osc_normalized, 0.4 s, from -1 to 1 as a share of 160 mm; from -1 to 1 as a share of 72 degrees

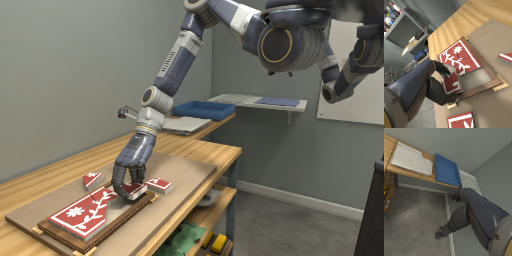R 508 -326 1177, 0 0 -100, 100 0 0, 96, tips 15 -12 123, 21 106 124, 4 106 125, -13 107 122, -28 104 102. L 309 496 930, 1 0 -100, 54 -84 0, 53, tips 15 -12 124, 23 -80 125, 6 -79 125, -10 -43 56, -22 -41 50. Base. Camera -235 653 1253, 81 -51 -29, -54 -84 0

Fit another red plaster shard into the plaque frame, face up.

[0.000, 0.002, 0.001, 0.000, 0.000, 0.000, -1.00, 0.000, 0.000, 0.000, 0.000, 0.000, 0.000, 0.000, 0.000, 0.000, 0.000, 0.000, 0.000, 0.000, 0.000, 0.000, -0.001, 0.004, -0.038, 0.000, 0.000, 0.000, 0.21, 0.000, 0.000, 0.000, 0.000, 0.000, 0.000, 0.000, 0.000, 0.000, 0.000, 0.000, 0.000, 0.000, 0.000, 0.000, 0.000, 0.000, 0.000]
